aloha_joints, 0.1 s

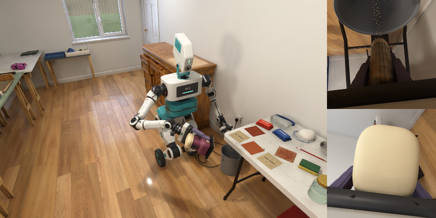R joints 43 50 -37 106 -123 35 93, 646 -171 875, 80 53 -28, -18 -23 -96, 98. L joints -36 35 -6 74 29 23 11, 305 459 405, 86 2 -50, -5 100 -4, 46. Torso joints 175. Base. Camera 1350 -732 1669, -79 33 -52, 41 91 -4
[-0.635, 0.616, -0.109, 1.289, 0.505, 0.406, 0.192, 0.36, 0.750, 0.877, -0.652, 1.856, -2.146, 0.618, 1.616, 0.76, 0.175, 0.000, 0.000, 0.000]

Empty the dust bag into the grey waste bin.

[-0.615, 0.624, -0.078, 1.372, 0.535, 0.136, 0.175, 0.35, 0.754, 0.879, -0.650, 1.863, -2.148, 0.626, 1.620, 0.69, 0.176, 0.000, 0.000, 0.000]
